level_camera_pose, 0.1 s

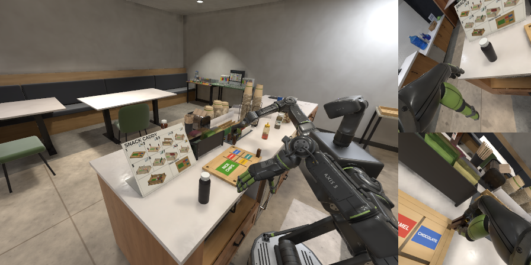R 303 580 1163, 0 100 0, -76 0 64, 10, tips 15 29 124, 15 62 126, 7 45 63, -10 43 56, -22 42 51. L 225 436 465, 0 100 -1, 98 0 -19, 96, tips 15 12 123, 21 -106 124, 4 -106 125, -13 -107 122, -28 -104 102. Base. Camera 888, 2 43 90, 100 -4 0
R576645541500600500424500564010t500500500i500500500m500500500r500500500l500500500 L556609366500600499598500481096t500500500i500500500m500500500r500500500l500500500 B500500500

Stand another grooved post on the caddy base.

R576646541500600500424500564000t500506499i500494499m500499503r500499502l501499502
